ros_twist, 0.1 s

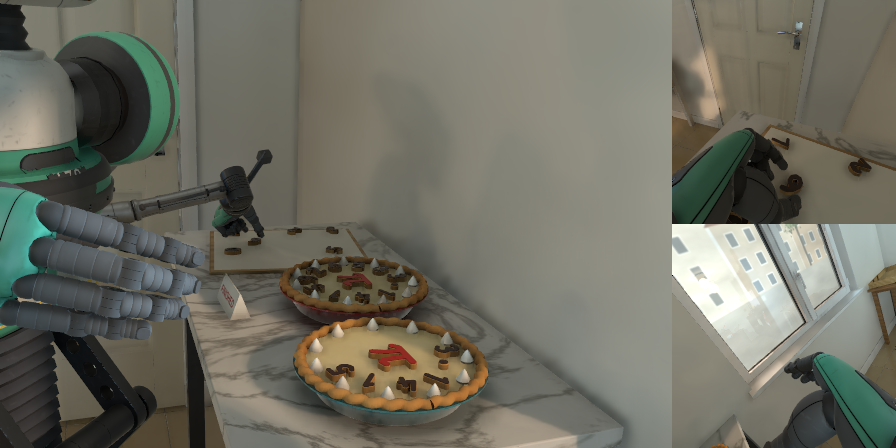R 420 -284 327, 35 85 -39, 93 -35 7, 96, tips 15 -12 123, 21 106 124, 4 106 125, -13 107 122, -28 104 102. L 11 671 44, 21 62 -76, 94 -33 -1, 20, tips 15 -22 124, 15 -72 125, 6 -43 74, -10 -40 66, -21 -39 60. Base. Camera 704 -653 473, -34 90 -27, 93 36 3

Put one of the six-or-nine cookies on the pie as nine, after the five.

right_twist: {linear: {x: 0.000, y: 0.000, z: 0.000}, angular: {x: 0.00, y: 0.00, z: 0.00}}
right_gripper: {position: 0.096}
right_thumb: {thumb_x: 0.000, thumb_y: 0.000, thumb_z: 0.000}
right_index: {index_x: 0.000, index_y: 0.000, index_z: 0.000}
right_middle: {middle_x: 0.000, middle_y: 0.000, middle_z: 0.000}
right_ring: {ring_x: 0.000, ring_y: 0.000, ring_z: 0.000}
right_little: {little_x: 0.000, little_y: 0.000, little_z: 0.000}
left_twist: {linear: {x: -0.001, y: 0.022, z: -0.011}, angular: {x: -0.02, y: 0.09, z: 0.00}}
left_gripper: {position: 0.020}
left_thumb: {thumb_x: 0.000, thumb_y: 0.000, thumb_z: 0.000}
left_index: {index_x: 0.000, index_y: 0.000, index_z: 0.000}
left_middle: {middle_x: 0.000, middle_y: 0.000, middle_z: 0.000}
left_ring: {ring_x: 0.000, ring_y: 0.000, ring_z: 0.000}
left_little: {little_x: 0.000, little_y: 0.000, little_z: 0.000}
cmd_vel: {linear: {x: 0.000, y: 0.000}, angular: {z: 0.00}}
